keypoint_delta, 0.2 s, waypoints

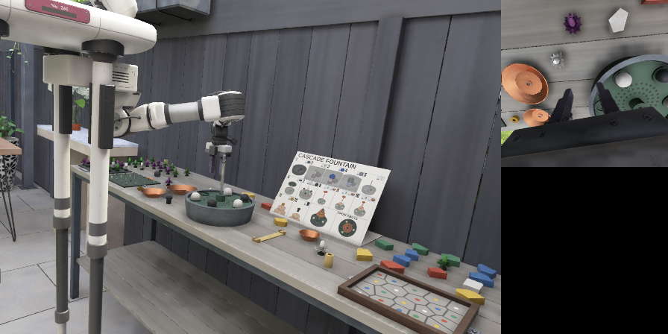R -118 303 1518, 0 100 0, 82 1 -58, 44. Base. Camera 446, 2 17 98, 99 -11 0

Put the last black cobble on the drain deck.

R500500500500500500500501500 B503533500
